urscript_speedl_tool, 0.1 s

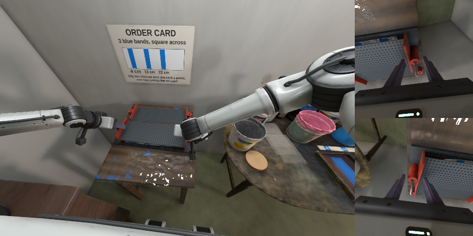R 63 507 356, 7 85 53, -99 0 13, 54. L -326 504 407, 7 85 52, -99 0 13, 54. Base. Head 6 47. Camera 589, 0 73 68, 100 0 0

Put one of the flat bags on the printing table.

speedl(in_tool([-0.066, 0.007, -0.154, 0.00, 0.00, 0.00]), a=5) # right
rq_move(147) # right
speedl(in_tool([-0.073, 0.002, -0.195, 0.00, 0.00, 0.00]), a=5) # left
rq_move(147) # left
set_base([0.000, 0.000, 0.00])
set_head([0.00, 0.00])
